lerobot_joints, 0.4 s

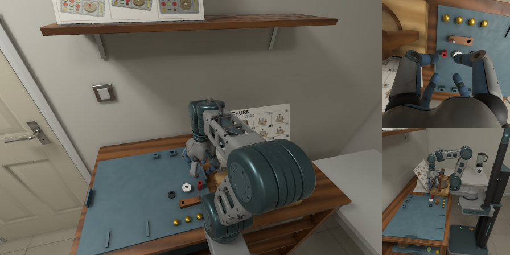R joints 0 -4 -23 132 1 71 -49, 437 12 171, -1 -1 -100, 61 80 -1, 53, tips 0 -36 157, 36 0 157, 0 36 157, -36 0 157. Torso joints 584. Base. Head -13 38. Camera 24 144 709, 77 -18 -62, -23 -97 0
{"j1.pos": 0.2, "j2.pos": -4.5, "j3.pos": -23.1, "j4.pos": 132.0, "j5.pos": 1.0, "j6.pos": 71.4, "j7.pos": -49.5, "grip.pos": 33, "thumb_x.pos": 0.0, "thumb_y.pos": -36.2, "thumb_z.pos": 157.4, "index_x.pos": 35.9, "index_y.pos": 0.0, "index_z.pos": 157.1, "middle_x.pos": 0.0, "middle_y.pos": 36.0, "middle_z.pos": 157.1, "ring_x.pos": -36.3, "ring_y.pos": 0.0, "ring_z.pos": 157.5, "t1.pos": 584.1, "forward.pos": 0.0, "left.pos": 0.0, "turn_left.pos": 0.0, "pan.pos": -13.1, "tilt.pos": 38.0}

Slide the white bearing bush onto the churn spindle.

{"j1.pos": -5.9, "j2.pos": -4.9, "j3.pos": -12.8, "j4.pos": 139.8, "j5.pos": -0.2, "j6.pos": 52.8, "j7.pos": -42.0, "grip.pos": 33, "thumb_x.pos": 0.0, "thumb_y.pos": -36.3, "thumb_z.pos": 157.5, "index_x.pos": 36.3, "index_y.pos": 0.0, "index_z.pos": 157.2, "middle_x.pos": 0.0, "middle_y.pos": 36.3, "middle_z.pos": 157.2, "ring_x.pos": -36.4, "ring_y.pos": 0.0, "ring_z.pos": 157.0, "t1.pos": 584.1, "forward.pos": 0.0, "left.pos": 0.0, "turn_left.pos": 0.0, "pan.pos": -12.9, "tilt.pos": 38.0}
